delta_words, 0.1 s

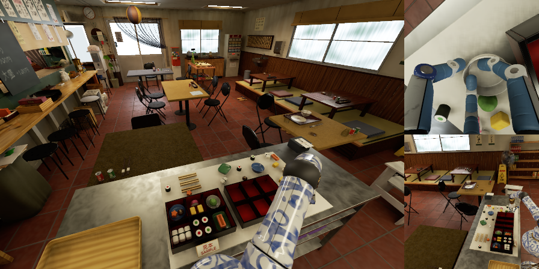R 532 762 496, 10 99 -8, -71 12 69, 22, tips 0 -19 146, 16 10 146, -17 9 146. Base. Camera 1598, 0 55 84, 100 0 0

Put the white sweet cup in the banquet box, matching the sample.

R right 0 close 2t500502500i500500500m502499500 B500500500
